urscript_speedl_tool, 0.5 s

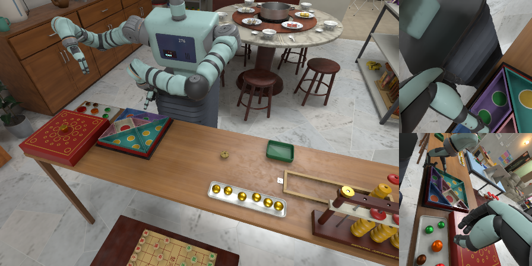R -550 506 953, 0 100 1, 54 1 -84, 12, tips 13 27 104, 18 52 105, 3 52 105. L -241 640 855, -16 94 -31, -40 -35 -85, 59, tips 13 9 104, 13 -88 104, 5 -37 64. Base. Camera 727, -1 70 72, 100 1 0

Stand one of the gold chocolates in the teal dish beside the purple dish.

speedl(in_tool([0.000, 0.000, 0.000, 0.00, 0.00, 0.00]), a=5) # right
rq_move(217) # right
set_thumb([0.000, 0.000, 0.000]) # right
set_index([0.000, 0.000, 0.000]) # right
set_middle([0.000, 0.000, 0.000]) # right
speedl(in_tool([0.022, 0.007, 0.001, 0.01, 0.04, -0.13]), a=5) # left
rq_move(119) # left
set_thumb([0.000, -0.030, 0.002]) # left
set_index([0.000, 0.024, 0.002]) # left
set_middle([-0.001, 0.000, -0.002]) # left
set_base([0.000, 0.000, 0.000])
